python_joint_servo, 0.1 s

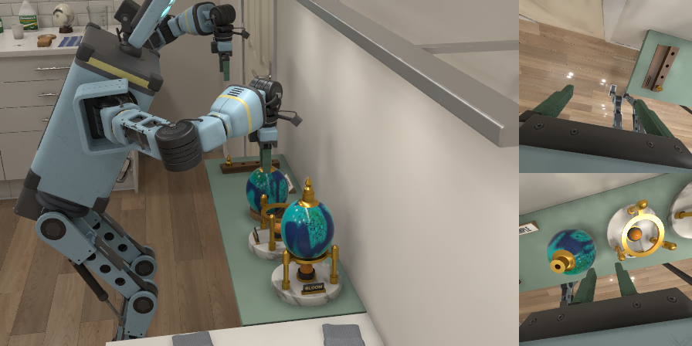R joints 122 67 -82 110 96 -101 44, 461 -359 997, -1 0 -100, -1 -100 0, 35. L joints 140 63 -90 112 -72 105 -128, 435 319 1078, 0 0 -100, 0 -100 0, 110. Torso joints 397. Base. Camera 176 -1940 1694, 15 90 -41, 99 -17 -1
right.servo_j([2.135, 1.162, -1.440, 1.916, 1.677, -1.759, 0.771])
right.gripper.move(0.035)
left.servo_j([2.452, 1.093, -1.567, 1.959, -1.257, 1.830, -2.234])
left.gripper.move(0.110)
torso.move(0.397)
base.move(0.000, 0.000, 0.000)

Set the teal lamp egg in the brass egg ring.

right.servo_j([2.146, 1.036, -1.422, 1.890, 1.697, -1.785, 0.876])
right.gripper.move(0.046)
